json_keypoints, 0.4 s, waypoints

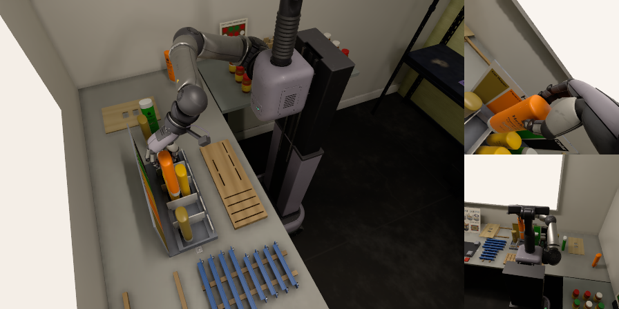R 486 187 328, 0 -1 -100, 100 1 0, 27, tips 13 18 104, 20 58 106, 5 59 105, -8 36 47. Base. Camera 495 666 955, -24 -55 -80, -93 37 1
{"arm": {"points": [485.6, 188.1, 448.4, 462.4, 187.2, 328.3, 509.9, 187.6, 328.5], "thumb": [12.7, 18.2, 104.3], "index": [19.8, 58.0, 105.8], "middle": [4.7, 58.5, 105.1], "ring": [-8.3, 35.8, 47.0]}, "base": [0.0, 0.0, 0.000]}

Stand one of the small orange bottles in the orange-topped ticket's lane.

{"arm": {"points": [489.1, 195.0, 327.6, 473.0, 194.3, 207.6, 505.7, 194.4, 207.7], "thumb": [15.9, 45.7, 95.3], "index": [18.0, 42.6, 101.4], "middle": [4.3, 45.1, 100.1], "ring": [-8.3, 35.8, 46.9]}}
